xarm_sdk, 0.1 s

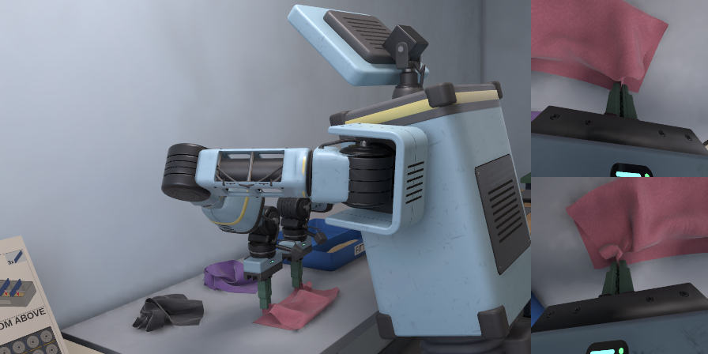R 397 -69 36, 0 0 -100, -15 99 0, 3. L 374 103 38, 0 0 -100, -14 99 0, 2. Base. Camera -446 1148 534, 60 -79 -14, -80 -60 -5
right.set_servo_cartesian([396.6, -68.6, 35.7, 179.7, 0.0, -171.2])
right.set_gripper_position(22)
left.set_servo_cartesian([373.9, 103.1, 37.8, -179.8, -0.1, -172.2])
left.set_gripper_position(19)
base.move(0.0, 0.0, 0.0)

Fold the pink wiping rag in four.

right.set_servo_cartesian([400.8, -68.7, 27.1, 179.7, 0.0, -171.8])
right.set_gripper_position(40)
left.set_servo_cartesian([379.0, 104.2, 28.2, -179.6, -0.1, -172.7])
left.set_gripper_position(0)
base.move(0.0, -0.1, 0.0)
